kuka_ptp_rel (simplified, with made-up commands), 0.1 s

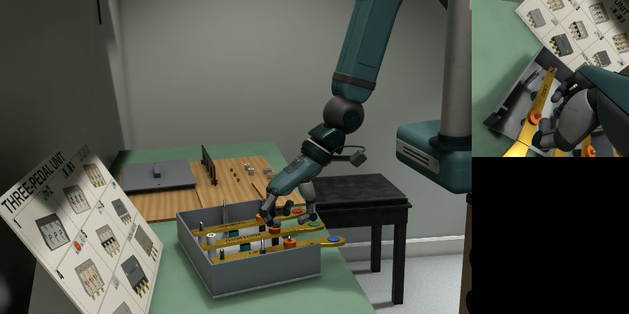R joints -95 31 131 -20 0, 1 463 861, 0 1 -100, -10 100 1, 19, tips 17 23 106, 17 70 108, 7 43 74. Torso joints 640. Base. Camera -911 671 1261, 96 -12 -27, -13 -99 -4

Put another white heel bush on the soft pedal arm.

GRIP(20.6)
SET_thumb({thumb_x 0.5, thumb_y -2.6, thumb_z 4.5})
SET_index({index_x -0.5, index_y 4.1, index_z 5.0})
